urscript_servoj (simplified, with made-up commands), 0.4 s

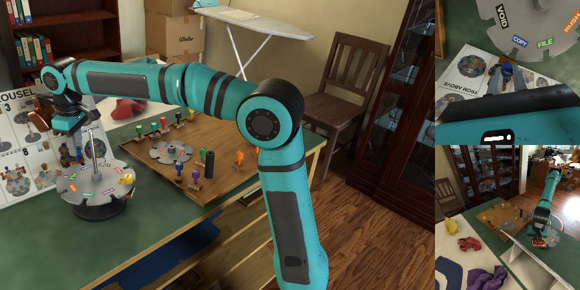R joints -26 13 86 0 81 -14, 718 323 942, 0 0 -100, -65 76 0, 22. Camera -179 600 1523, 62 -58 -53, -65 -76 7
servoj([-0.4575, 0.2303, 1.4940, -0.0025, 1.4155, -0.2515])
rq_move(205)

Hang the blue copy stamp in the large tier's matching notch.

servoj([-0.4681, 0.1968, 1.5508, -0.0026, 1.3922, -0.2407])
rq_move(255)
